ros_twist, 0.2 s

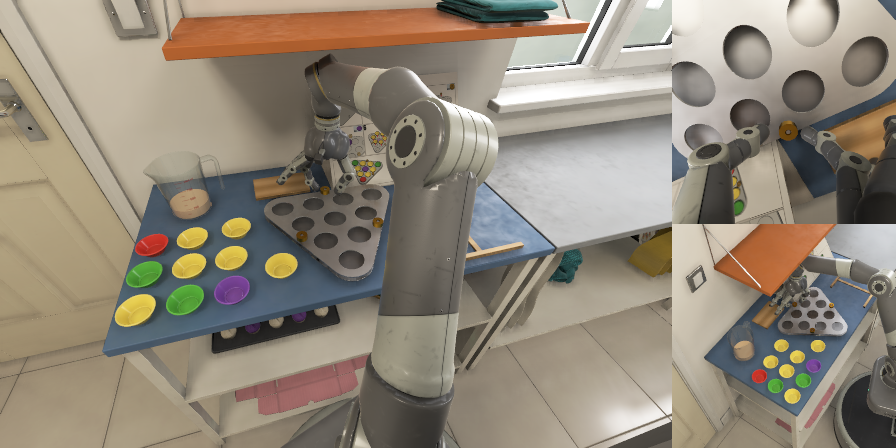R 623 -226 809, 2 1 -100, 71 70 2, 43, tips 0 -32 176, 30 124 157, 0 34 179, -30 125 157. Base. Head -31 42. Camera 11 114 1299, 63 -38 -67, -52 -86 0

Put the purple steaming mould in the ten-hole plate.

twist: {linear: {x: -0.032, y: 0.043, z: 0.064}, angular: {x: 0.00, y: 0.00, z: 0.00}}
gripper: {position: 0.070}
thumb: {thumb_x: 0.000, thumb_y: -0.082, thumb_z: 0.001}
index: {index_x: 0.000, index_y: 0.000, index_z: 0.000}
middle: {middle_x: 0.000, middle_y: 0.062, middle_z: -0.005}
ring: {ring_x: 0.000, ring_y: 0.000, ring_z: 0.000}
cmd_vel: {linear: {x: 0.000, y: 0.000}, angular: {z: 0.00}}
head: {pan: 0.00, tilt: 0.00}
